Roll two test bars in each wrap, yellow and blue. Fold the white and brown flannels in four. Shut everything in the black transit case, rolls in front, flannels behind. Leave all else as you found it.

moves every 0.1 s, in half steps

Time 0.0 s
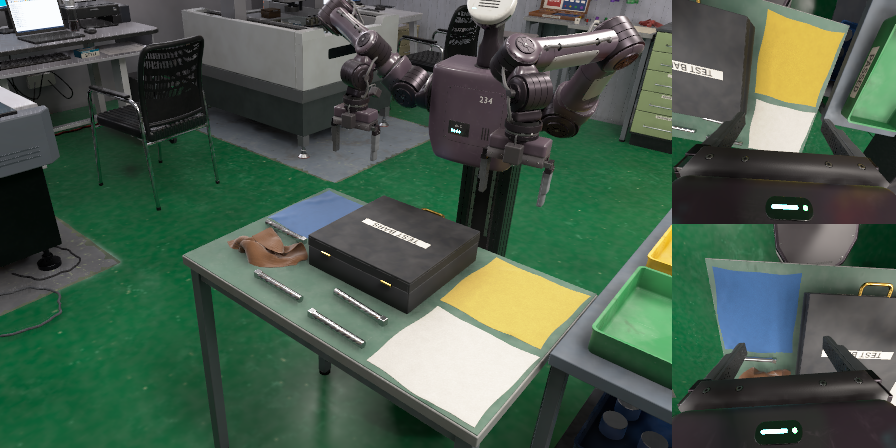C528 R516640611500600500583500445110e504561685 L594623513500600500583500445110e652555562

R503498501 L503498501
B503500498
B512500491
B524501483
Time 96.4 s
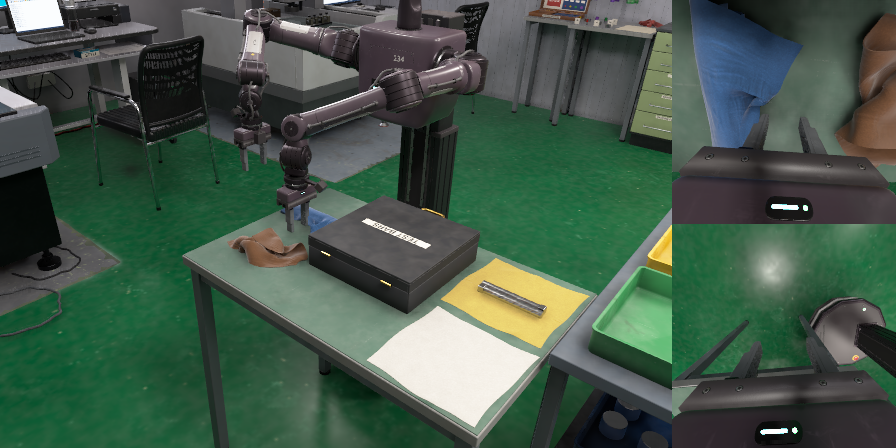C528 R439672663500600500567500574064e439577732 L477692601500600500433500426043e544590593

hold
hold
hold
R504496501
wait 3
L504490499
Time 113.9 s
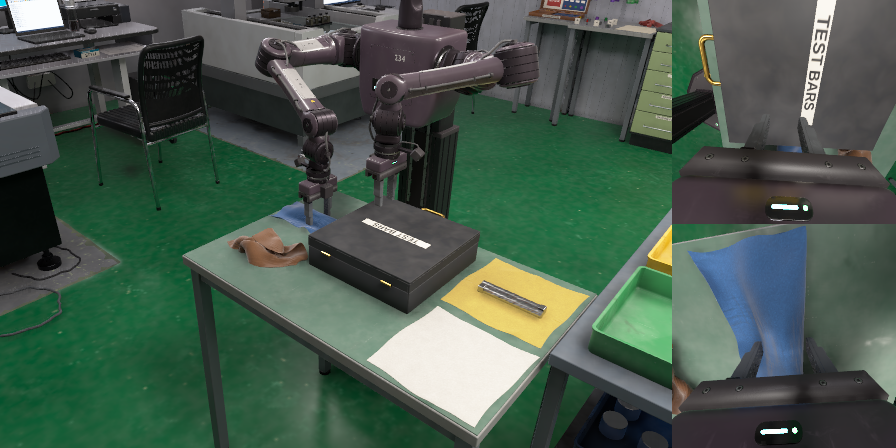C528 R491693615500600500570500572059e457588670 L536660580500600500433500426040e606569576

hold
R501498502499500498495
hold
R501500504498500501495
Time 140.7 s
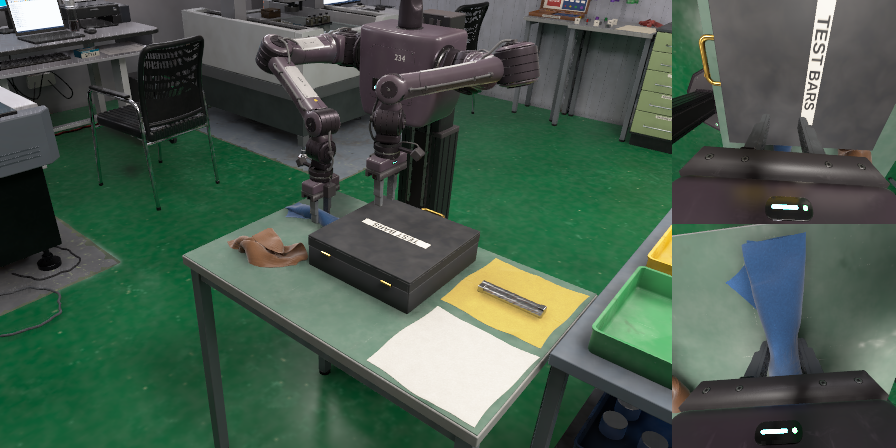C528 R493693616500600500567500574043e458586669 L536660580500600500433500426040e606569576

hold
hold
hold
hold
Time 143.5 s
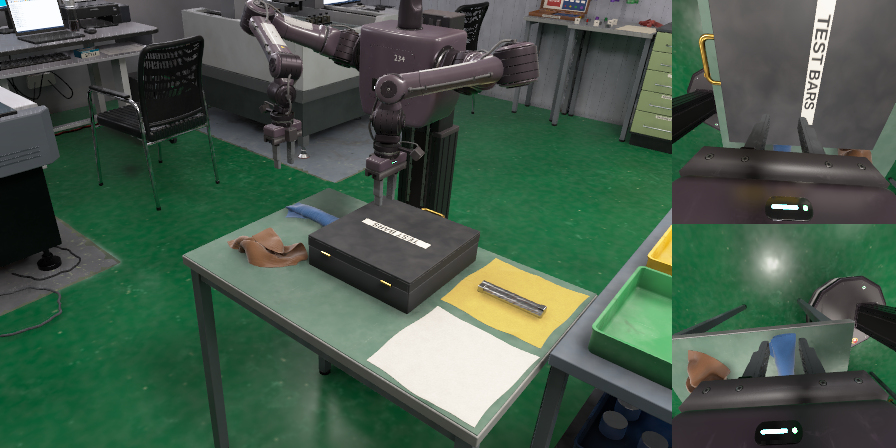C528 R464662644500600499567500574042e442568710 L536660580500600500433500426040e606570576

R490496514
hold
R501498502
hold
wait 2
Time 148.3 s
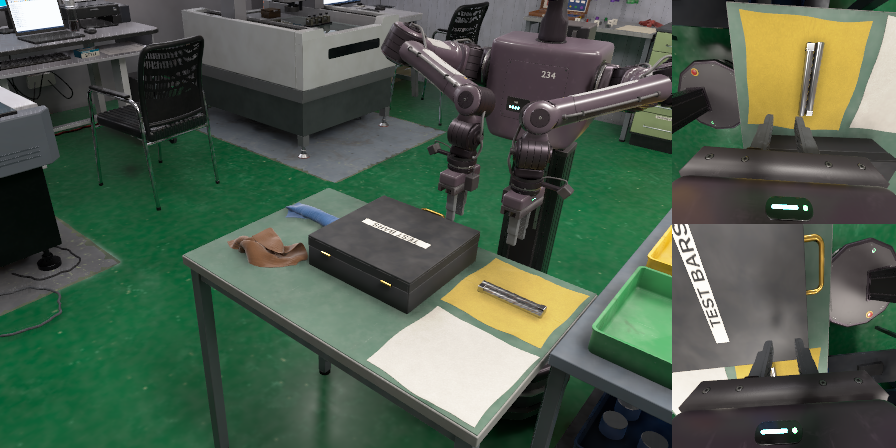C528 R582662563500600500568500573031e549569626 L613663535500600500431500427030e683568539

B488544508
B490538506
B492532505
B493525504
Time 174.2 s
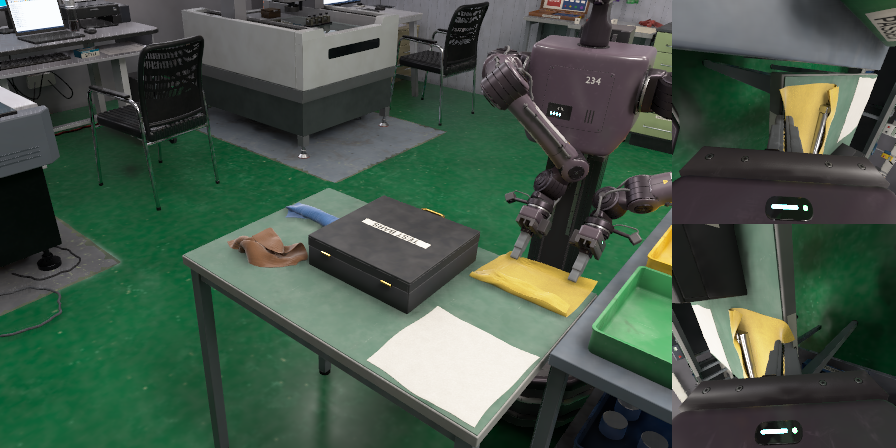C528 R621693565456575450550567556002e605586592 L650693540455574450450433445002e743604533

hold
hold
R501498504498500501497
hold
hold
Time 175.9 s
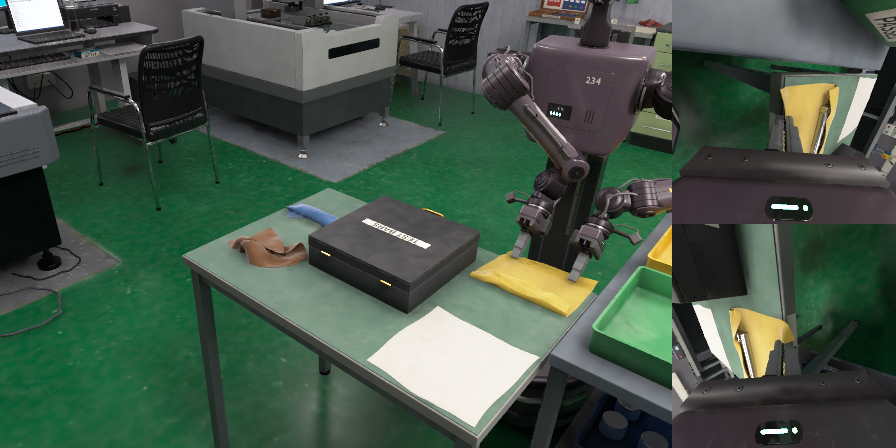C528 R622693565455574450549567555002e606586592 L650693539455574450450433445002e756620544

Le516528524
Le515528527
Le514528529
Le514528529
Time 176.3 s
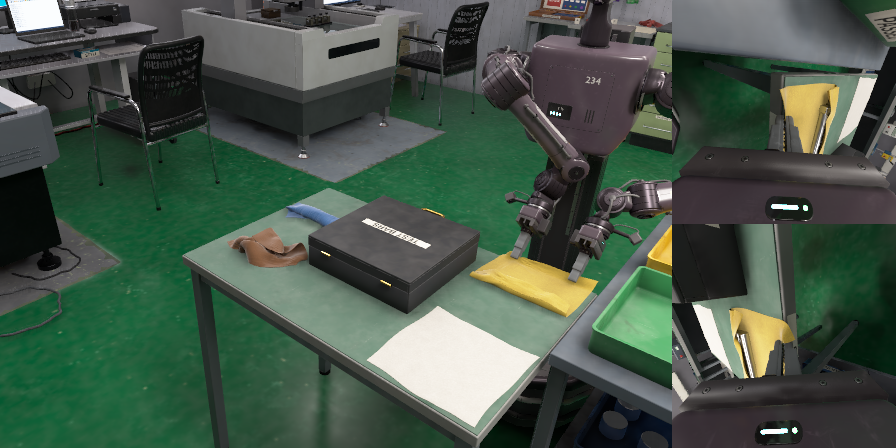C528 R622693565455574450549567555002e606586592 L650693539455574450450433445002e760626550

Le512530530
Le512530532
Le511530534
Le510532537
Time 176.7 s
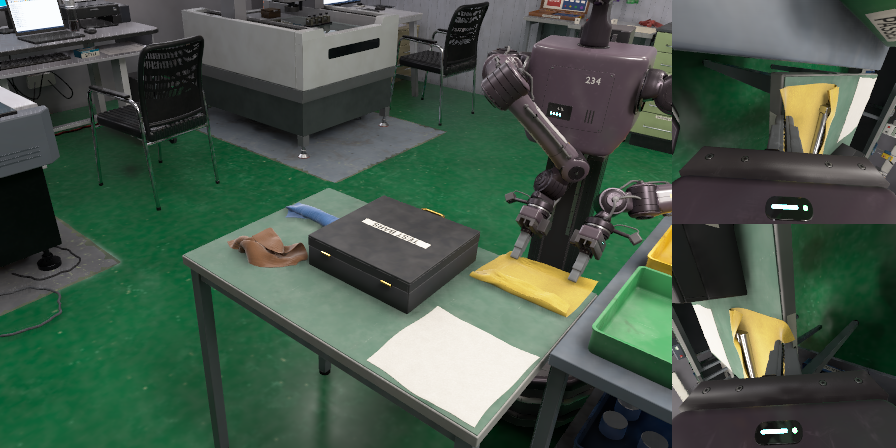C528 R622693565455574450549567555002e606586592 L650693539455574450450433445002e762632557

Le509532541
Le506534544
Le505534547
Le503536549
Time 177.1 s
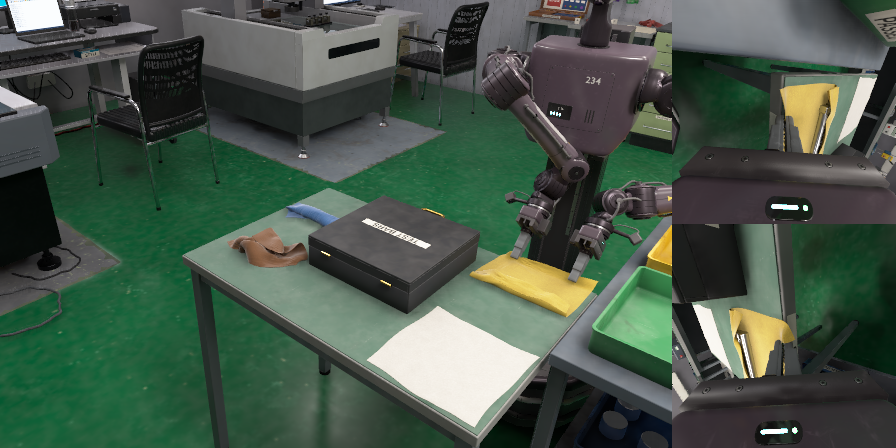C528 R622693565455574450549567555002e605586592 L650693539455574450450433445002e764639567

Le501536554
Le498536559
Le494536561
R499494503 L499496503e493528549
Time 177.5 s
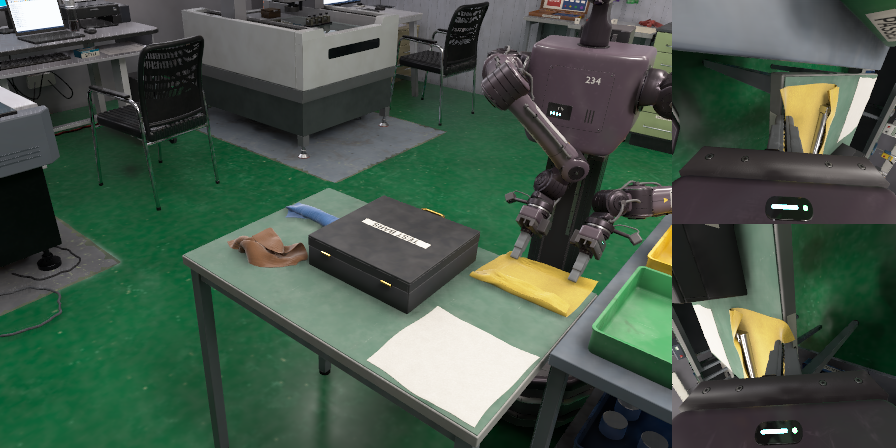C528 R622693565455574450549567555002e605586592 L651693539455574450450433445002e764647579

R498488501 L499490503e493514525
R497482499 L497480499
R496476499 L495474497
R495472497 L492472496
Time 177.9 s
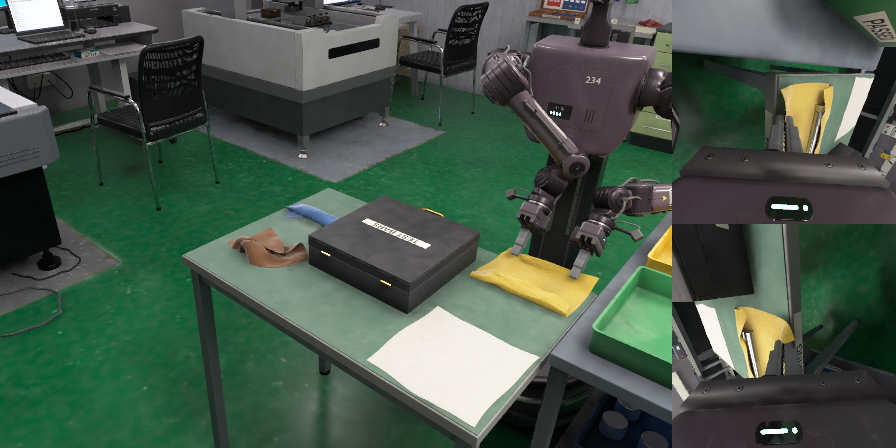C528 R621689565456574450549567555002e604583593 L650690539455574450450433445002e763649583

R492470496 L492470496
R492470494 L492468494
R492470494 L491470492
R489472493502502499500 L489470491502500499500
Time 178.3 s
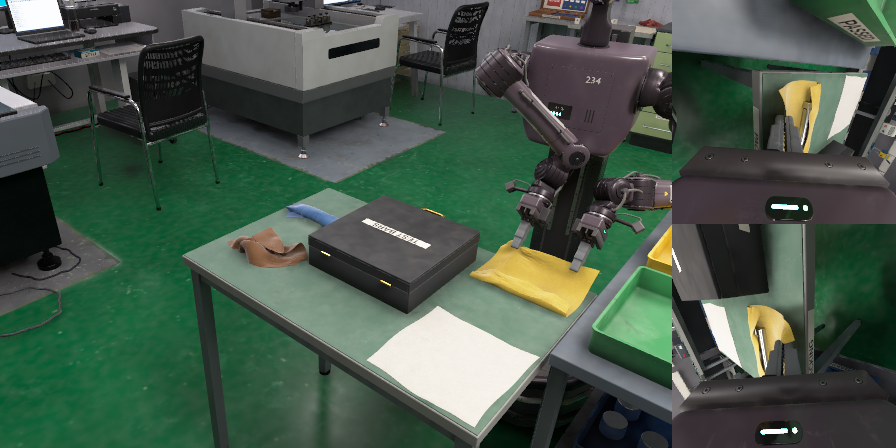C528 R619683563456574450550567555002e601578594 L648683537455574450450433445002e760652586

R488470489503500497500e482462516 L486468490503500497500
R499498503500500500500e498500501 L499498503500500500500
hold
hold
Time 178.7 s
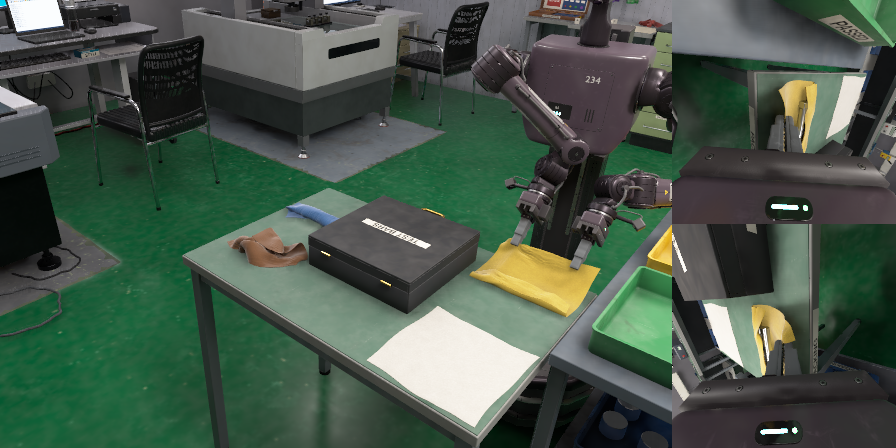C528 R619681562456575450550567555002e600577595 L648682536456575451449434445002e758654589

hold
hold
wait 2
Le502496487
Le507486464
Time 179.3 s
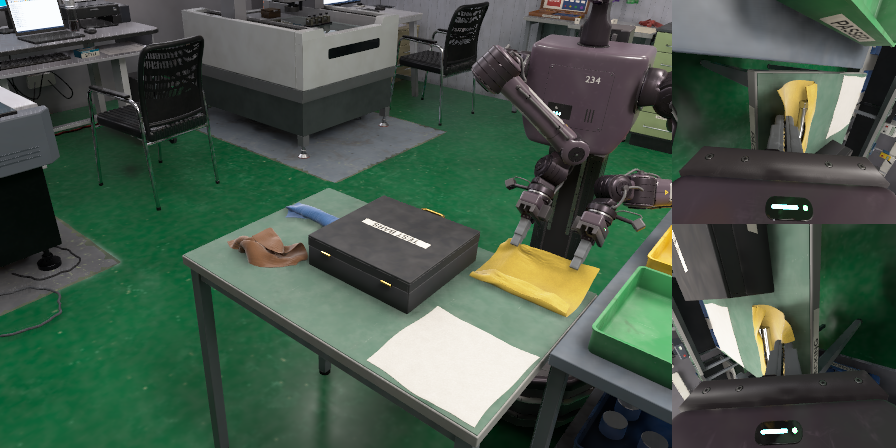C528 R619681562456575450550567556002e599577595 L648682536456575451449434445002e758654587

Le511476450
Le508472447
L499500504e506472446
Le503470444
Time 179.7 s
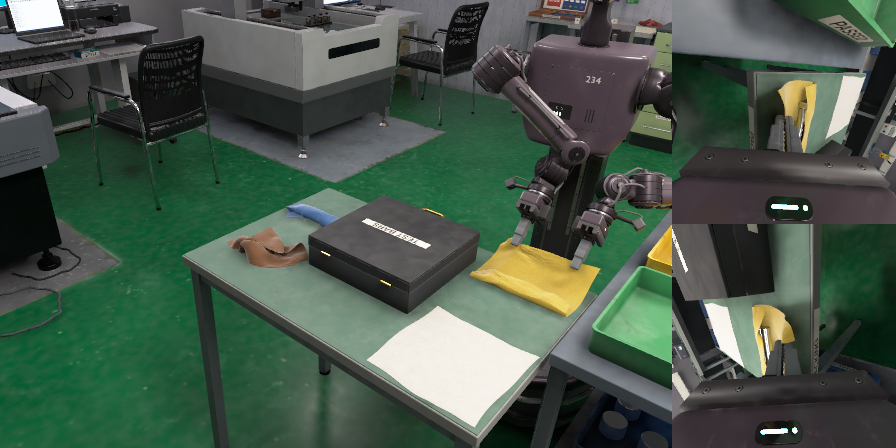C528 R619681562456575450550567556002e599577595 L648682536456575451449434445002e761647575

Le501468445
Le498466448
R501500502 Le496466449
Le492464450
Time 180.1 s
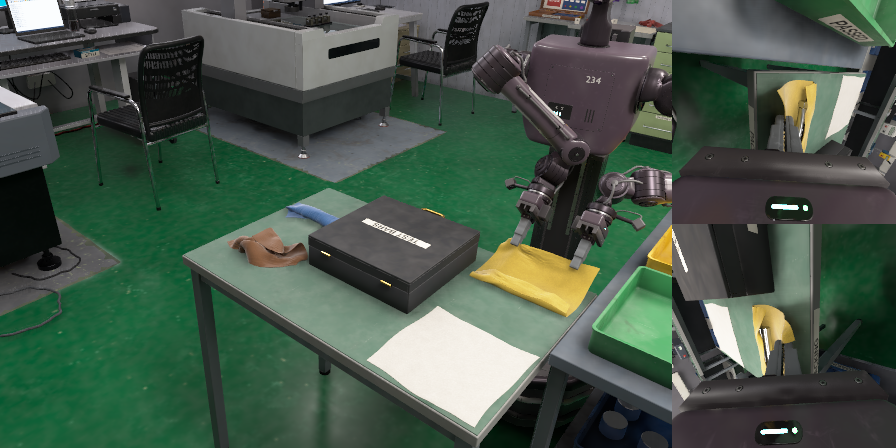C528 R619681562455575450550567556002e600577595 L648682536456575450450434445002e761639563

Le491464452
Le490464457
Le489464459
Le487462460
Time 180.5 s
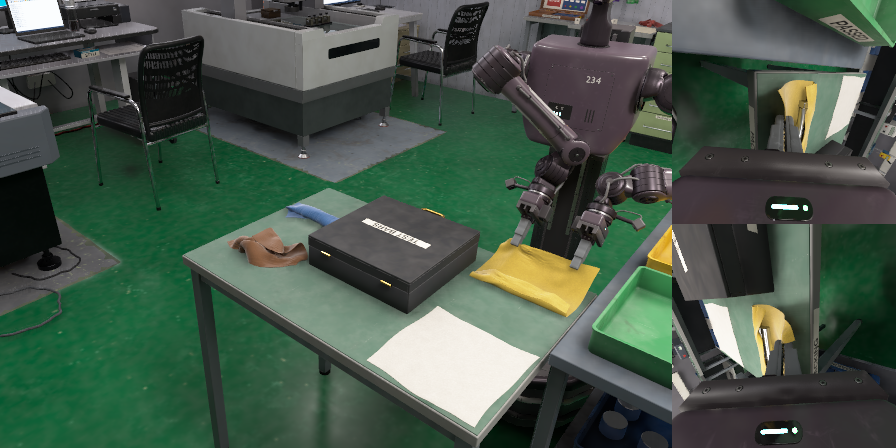C528 R619681562455575450550567556002e600577595 L648682536456575451450434445002e759631553

Le486462463
Le485464465
Le484464469
Le484464469
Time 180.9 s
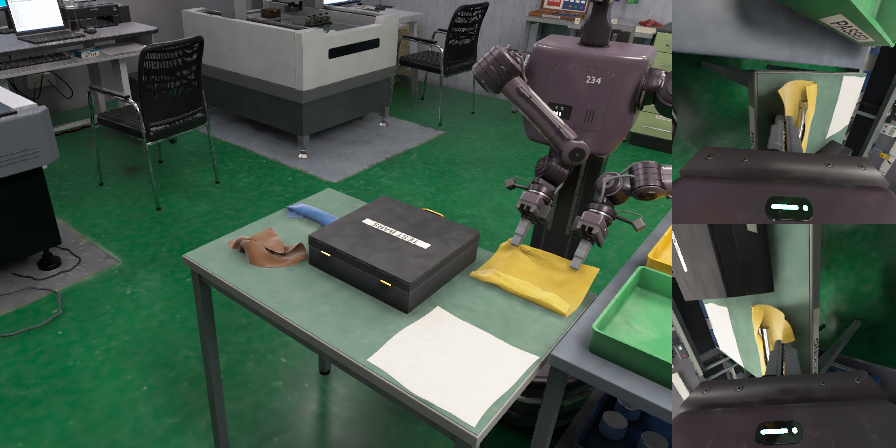C528 R619681562455575450550567556002e600577595 L648682536456575451450434445002e756623546

Le483464472
Le481466473
Le479464473
Le479462475
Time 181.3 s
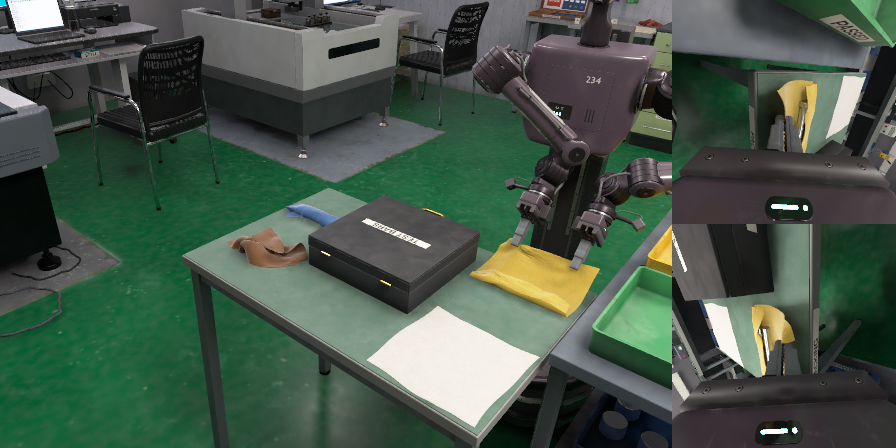C528 R619681562455575450550567556002e600577595 L648682536456575451450434444002e752615540

Le477462476
Le476460476
Le474458477
Le470456478
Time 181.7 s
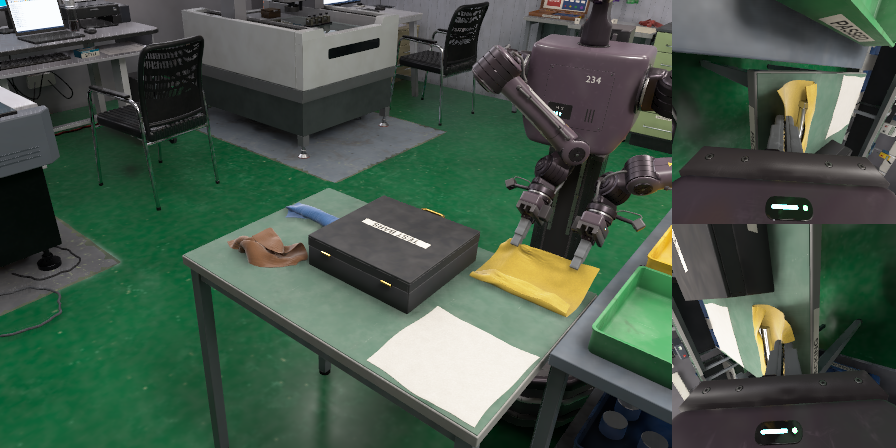C528 R619681562455575450550567556002e600577595 L648682536456575451450434444002e747606535

L501500502e478468484
hold
hold
hold
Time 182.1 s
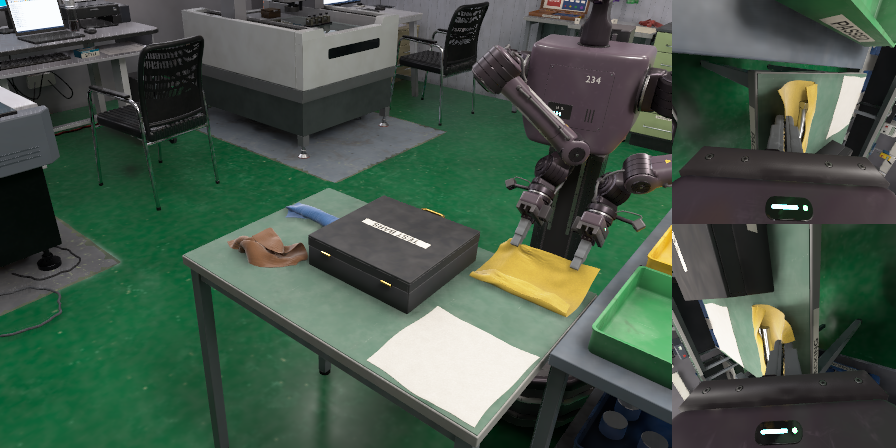C528 R619681562456575450550567556002e600577595 L648682536456575451450434444002e744601533

hold
R493492498503500497500e486484509 L493490498503502497500
R487484494508500493500e473466519 L487482492508502491500
R483474487513500487500 L482474485513500487500
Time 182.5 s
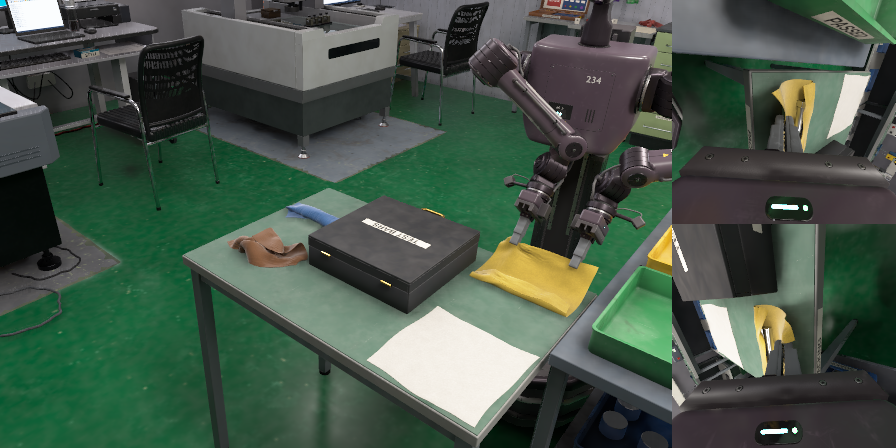C528 R618679561458578454552562558002e597573597 L646679535458579455447438442002e742601532

R482470483516500484500 L479470481514498485500
R482474485513500487500 L482472483513498487500
R488480489510500491500 L488478489510498491500
R496488495 L496486495504500494500
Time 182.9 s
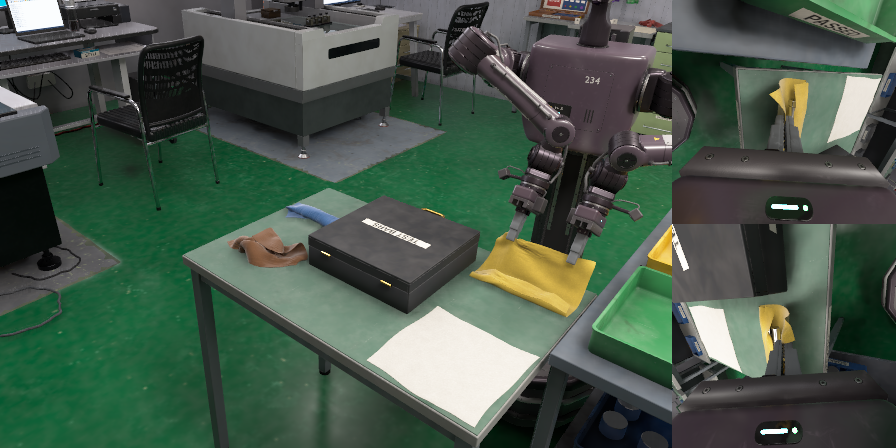C528 R614674557465585461557552563002e586568604 L643674531465585461443448437002e734598529

R500494500
R501498502
hold
hold
R489492493506500494500 L489492493506500494500
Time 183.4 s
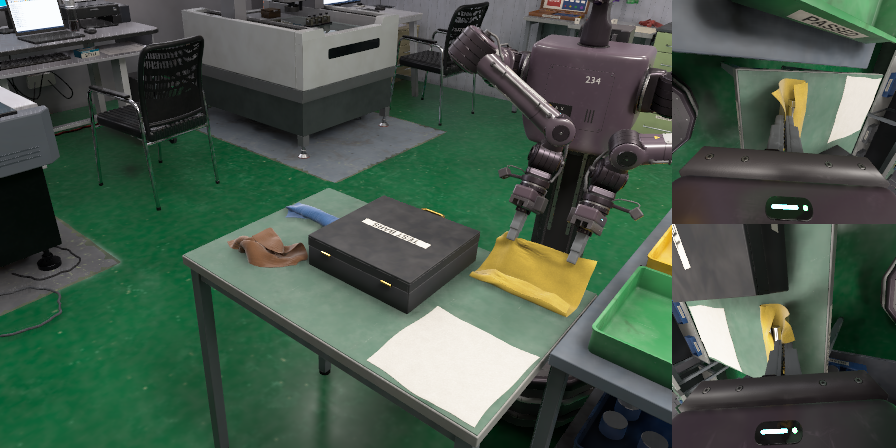C528 R614674557465585461557552564002e586567604 L643674531465586461442448437002e733597529

R482484483511500490500 L482484483511500490500
R476482478513500487500 L476482478513500487500
R476484478514500485500 L476484478515500487500
R476486478515500487500e482502514 L477486480515500487500e458478495
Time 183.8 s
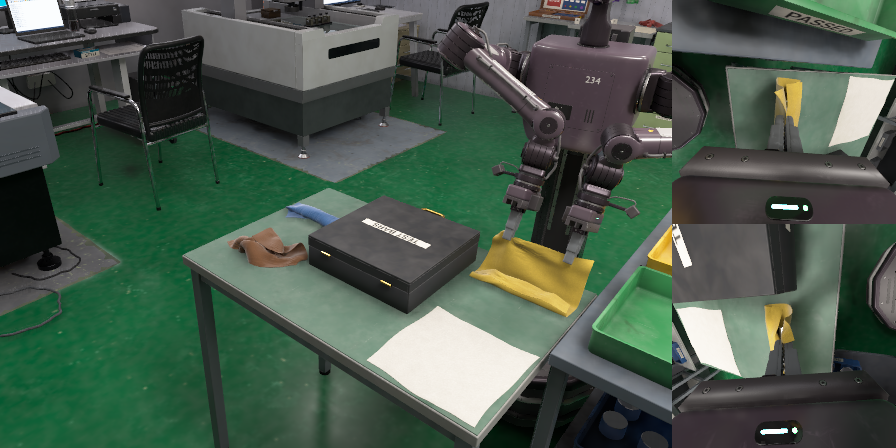C528 R610671552473592470561540568002e579566610 L638671526473592470438460432002e727594528

R479490480513500487500e489500510 L479490481513500487500e456468495
R481494481511500488500 L481492481511500488500e455468498
R482494483511500490500 L484494482511500490500e460468500
R486496488508500493500 L487496485508500491500
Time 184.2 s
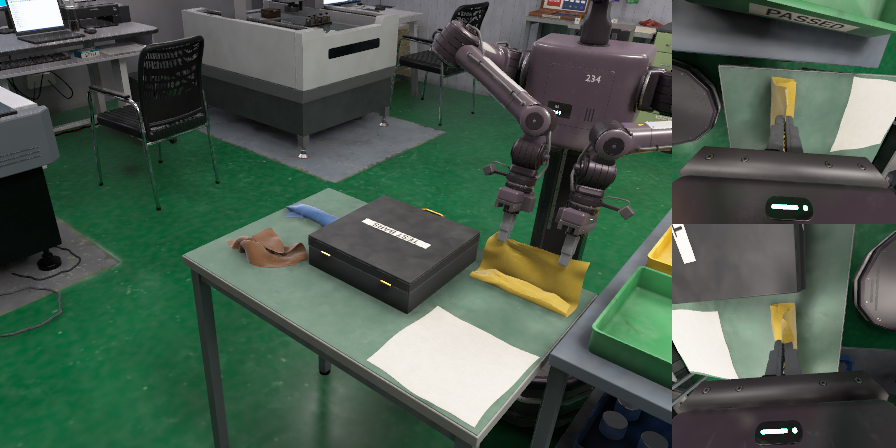C528 R605669547481596479564528572002e577566611 L634670522481596479435472429002e718587527

R491498492504500494500 L491496490506500494500
R497496497503500497500
hold
hold
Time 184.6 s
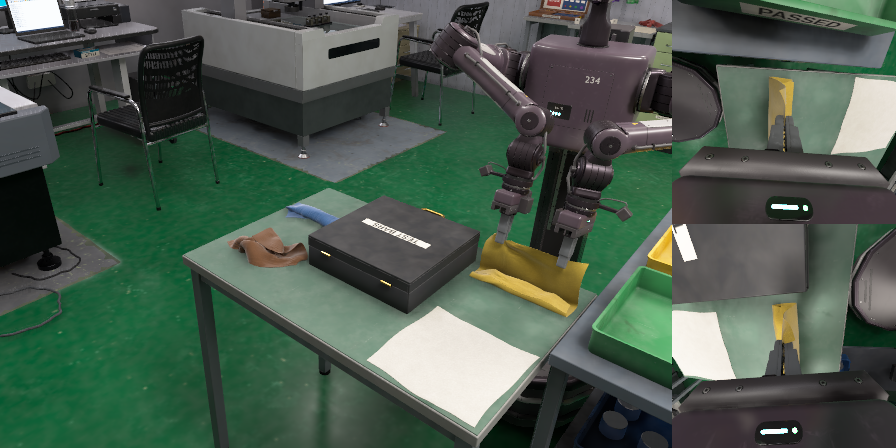C528 R604669546484597482565524572002e577566612 L633669520484597482435476428002e715586528

hold
R499500503
hold
hold
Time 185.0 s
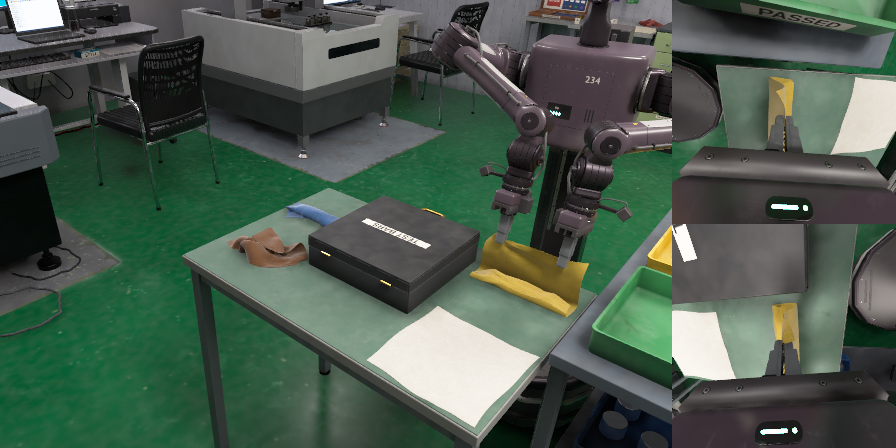C528 R604669546484597482565524572002e577567612 L633669520484597482435476428002e715586528

R504498505 L504498505 B502500500
R507498508 L507498508 B504499500
R507498510 L507498510 B506499500
R511500513 L511500513 B507498500
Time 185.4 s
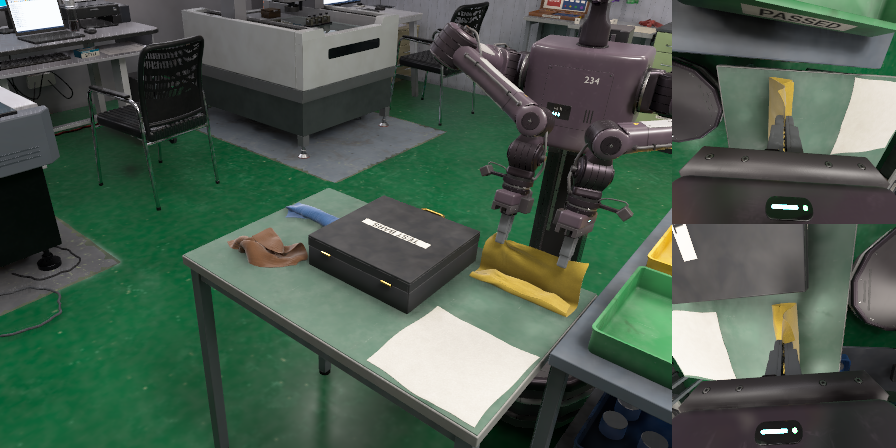C528 R604669546484597482565524572002e576566611 L633669520484597482435476428002e715586527

R514500517 L514500517 B509498500
R517498520 L517498520 B511498500
R517498522 L519498519 B513498500
R519500521 L519498521 B514497500
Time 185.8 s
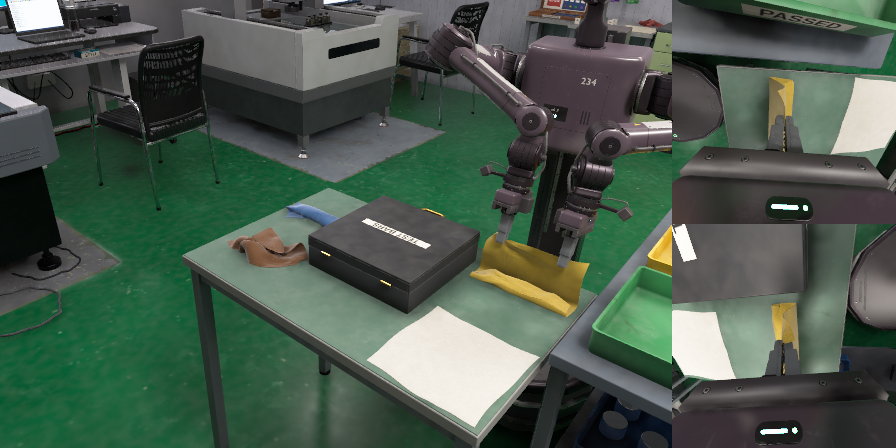C528 R604669546484597482565525572002e572566607 L633669520484597482435476428002e715587523

R520500523 L520500523 B515497500
R521498525 L523498524 B515497499
R523498524 L523498526 B515497499
R523498524 L523498526 B515497500
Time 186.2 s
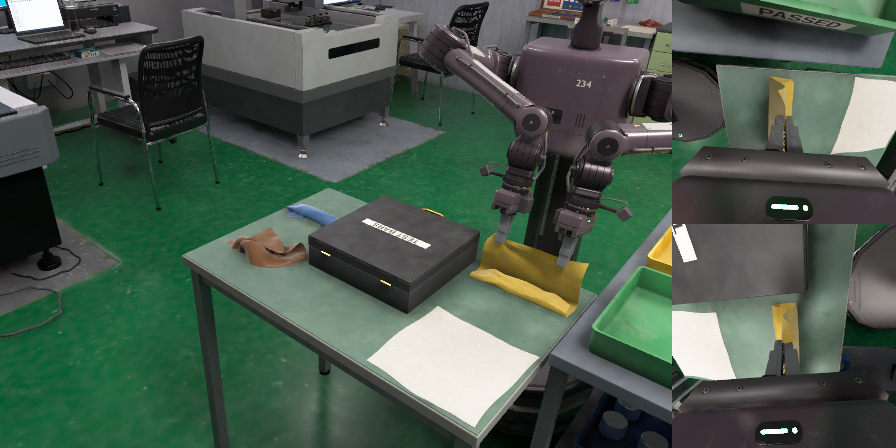C528 R604669546484597482565525572002e568566603 L633669520484597482435476428002e714587518

R523498524 L523498524 B515497500
R523500524e509496495 L522500522 B514497500
R520500523 L519500521 B513497500
R517498520 L517498522 B512497500
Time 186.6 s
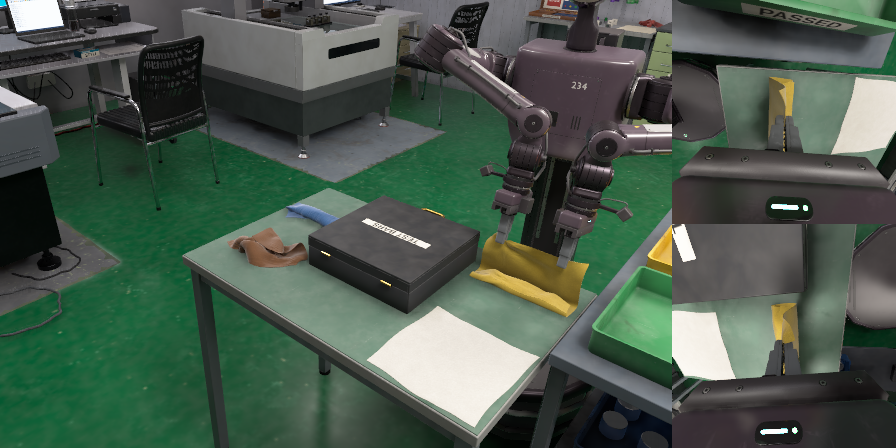C528 R604669546484597482565525572002e564565597 L633669520484597482435476428002e713588514

R514498518 L514498518 B511498500
R512498517 L514498517 B510498500
R511498513 L511498513 B508498500
R509500510 L507498510e498496501 B506499500
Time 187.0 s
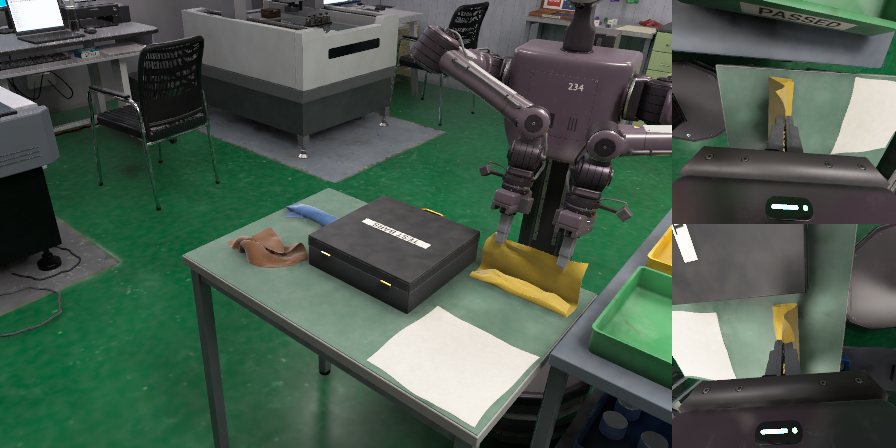C528 R604669546484597482565524572002e562565594 L633669520484597482435476428002e712588512

R505500509 L505498509e498494501
B501500500
hold
hold
